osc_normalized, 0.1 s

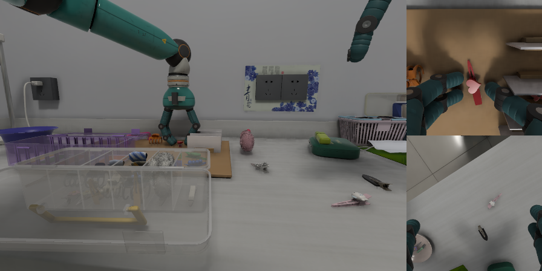R 438 -33 942, 0 0 -100, 0 100 0, 126, tips 0 -75 146, 12 74 147, -12 74 147. L 580 419 775, 0 0 -100, 42 -91 1, 25, tips 0 21 146, 12 -20 146, -12 -21 146. Base. Head 34 10. Camera 163 52 884, 81 56 -17, 56 -83 0

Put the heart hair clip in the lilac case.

[0.000, 0.000, 0.000, 0.000, 0.000, 0.000, -1.00, 0.000, 0.000, 0.000, 0.000, 0.000, 0.000, 0.000, 0.000, 0.000, 0.000, 0.001, 0.005, 0.000, 0.000, 0.000, 0.67, 0.000, -0.025, -0.002, 0.000, 0.017, -0.001, 0.000, 0.026, -0.002, 0.000, 0.000, 0.000, 0.000, 0.000]
